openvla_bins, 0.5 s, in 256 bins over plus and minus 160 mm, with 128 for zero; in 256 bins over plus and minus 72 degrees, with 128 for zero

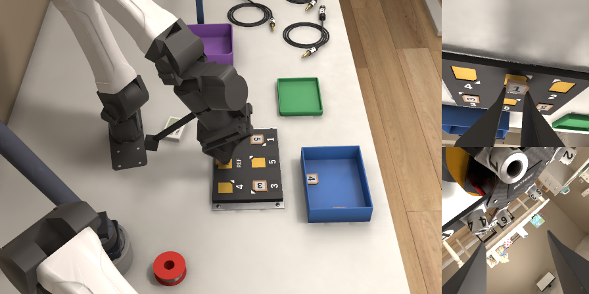R 128 314 735, 78 -9 62, -26 -95 18, 75. L 5 14 1141, 51 56 66, 0 -76 65, 24. Camera 877, -4 -69 -73

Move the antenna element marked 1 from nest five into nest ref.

128 128 128 128 128 128 255 128 130 133 129 128 128 65
